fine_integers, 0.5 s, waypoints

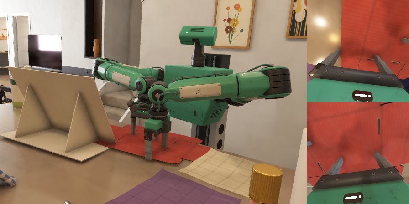R 505 77 935, 0 0 -100, 30 -95 0, 100. L 592 235 939, -5 -2 -100, -96 -29 5, 110. Base. Camera 1220 814 1286, -70 -68 -20, -70 71 6
50512,7691,93503,-31045,-4748,-64,9988,59228,23456,93852,24904,-18439,-444,11000,0,0,0

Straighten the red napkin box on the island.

50505,7599,92236,-31052,-4729,-5,10000,58987,23433,94940,24892,-18435,-453,11000,-14,4,3
